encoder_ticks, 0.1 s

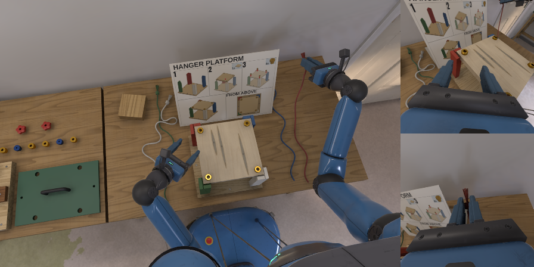R joints 20 20 105 34 -71 160, 685 -311 1103, 85 25 -45, 19 -97 -17, 14. L joints 26 -13 139 56 -92 131, 431 181 1071, 63 -62 -47, -70 -72 0, 64. Torso joints 717. Base. Camera 175 172 1940, 33 -5 -94, -16 -99 -1
2276,2276,3241,2436,1242,3869,14,2346,1901,3629,2689,999,3533,64,717,0,0,2048

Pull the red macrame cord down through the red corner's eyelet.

2315,2276,3354,2514,1166,3862,11,2345,1901,3629,2689,1000,3533,64,717,0,0,2048
